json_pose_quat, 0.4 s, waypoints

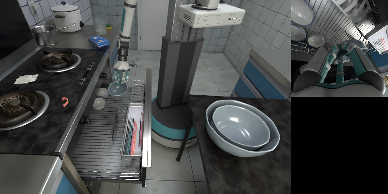R 26 -512 261, 28 -19 -94, 79 -50 34, 15, tips 0 -8 146, 11 -2 147, 10 17 147, -8 17 147, -9 -1 151. Camera 930 -634 906, -71 24 -66, 30 95 2
{"arm": {"position": [0.026, -0.512, 0.261], "rotation": [0.153, 0.864, 0.474, 0.080], "gripper": 0.015, "thumb": [0.000, -0.008, 0.146], "index": [0.011, -0.002, 0.147], "middle": [0.010, 0.017, 0.147], "ring": [-0.008, 0.017, 0.147], "little": [-0.009, -0.001, 0.151]}}

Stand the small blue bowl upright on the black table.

{"arm": {"position": [0.029, -0.509, 0.278], "rotation": [0.157, 0.863, 0.473, 0.083], "gripper": 0.000, "thumb": [0.000, -0.003, 0.144], "index": [0.006, 0.000, 0.144], "middle": [0.008, 0.011, 0.144], "ring": [-0.007, 0.010, 0.144], "little": [-0.002, 0.004, 0.147]}}
